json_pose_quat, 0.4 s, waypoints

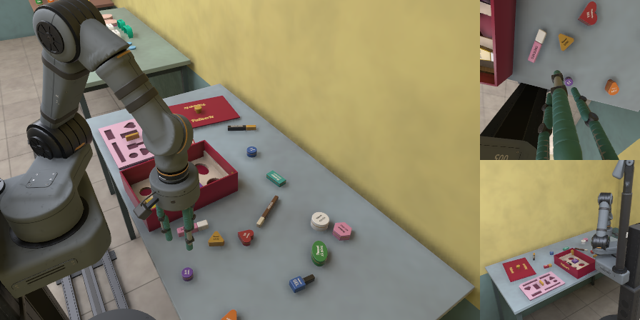R 306 -105 107, -1 1 -100, 88 -48 -1, 52. Base. Camera 152 -615 755, 41 66 -63, 85 -53 0
{"arm": {"position": [0.306, -0.105, 0.107], "rotation": [0.008, -0.860, -0.510, -0.001], "gripper": 0.052}, "base": [0.000, 0.000, 0.000]}

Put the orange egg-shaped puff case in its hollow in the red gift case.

{"arm": {"position": [0.309, -0.227, 0.094], "rotation": [0.002, -0.979, -0.205, 0.001]}}
